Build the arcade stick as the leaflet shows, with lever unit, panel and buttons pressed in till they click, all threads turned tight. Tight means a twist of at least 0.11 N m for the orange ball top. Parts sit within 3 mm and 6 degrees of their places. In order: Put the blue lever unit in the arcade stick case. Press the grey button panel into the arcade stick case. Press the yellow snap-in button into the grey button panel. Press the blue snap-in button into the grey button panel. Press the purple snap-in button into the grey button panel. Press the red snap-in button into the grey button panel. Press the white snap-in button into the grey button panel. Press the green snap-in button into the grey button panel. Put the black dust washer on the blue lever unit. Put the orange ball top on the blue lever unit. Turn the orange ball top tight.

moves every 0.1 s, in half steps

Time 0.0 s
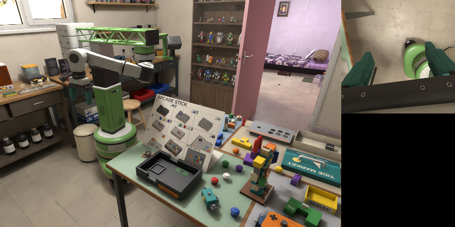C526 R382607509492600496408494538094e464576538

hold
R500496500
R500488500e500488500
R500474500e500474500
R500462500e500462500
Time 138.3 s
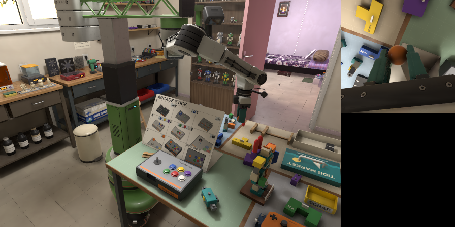C526 R586619480500600500494500400033e517522452

R474408448500468502500
R465424430500466502500
R458446415500466500500
R453464405500466500500
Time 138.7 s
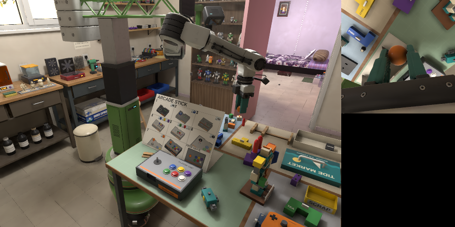C526 R579602466500600500518500402033e503515453

R451482401500466500500
R451494399500466500500
R447500400500468500500
R445498400500468500500
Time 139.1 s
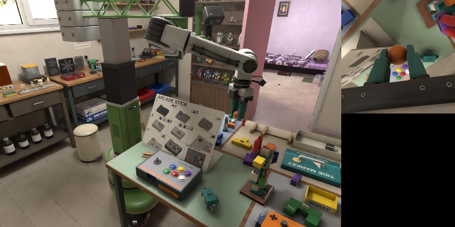C526 R569600445500600500541500409033e490518454

R439500404498466500500
R432500411498466500500
R420500421498466502500
R411498434500466500500
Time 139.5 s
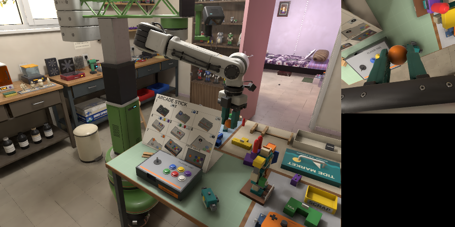C526 R554600427500600500562500421033e479522455

R401498461500466500500
R393500490500466500500
R393504520500466500500
R396508537500466500500
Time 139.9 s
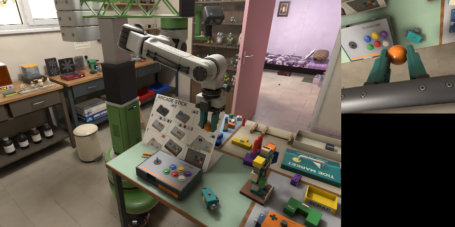C526 R533600423500600500579500439033e462523462

R401518547500466502500
R405530549500466502500
R411548548500466500500
R417560544500468500500
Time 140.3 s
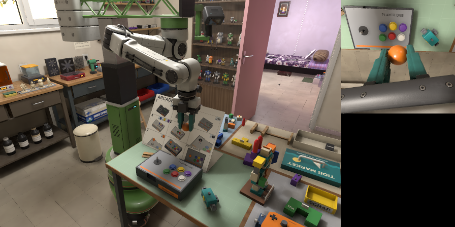C526 R513607433500600499592500460033e445525474

R425572539502468500500
R430580537502466502500
R436586535500466500500
R442590532500468500500
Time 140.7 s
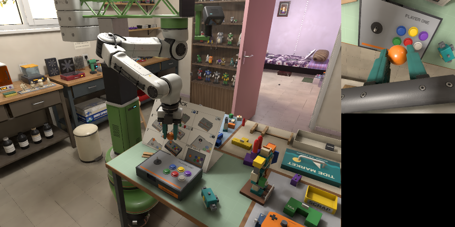C526 R498623441500600500599500484033e434534483

R446592528500468500500
R450588526500468502500
R456572523500474500500
R465556519500480500500
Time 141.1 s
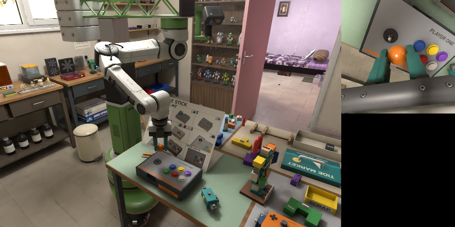C526 R488641446500600500600500506033e429543490

R477538512498486500500
R486524507498492500500
R492510505500496500500
hold
